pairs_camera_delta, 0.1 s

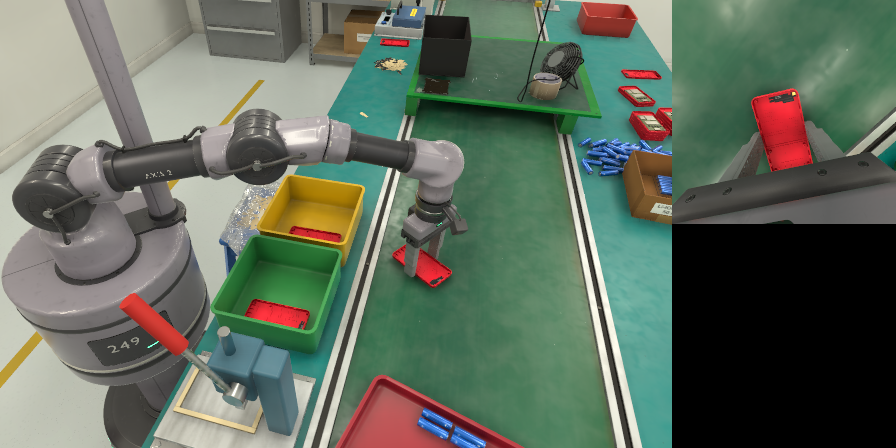R 188 82 958, 1 73 69, -77 45 -46, 64. Camera 736, -1 -73 -68

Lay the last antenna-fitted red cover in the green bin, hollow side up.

position x=-8 y=-20 z=-21 rotation rx=+0.0 ry=-1.1 rz=-1.0 grip=-10
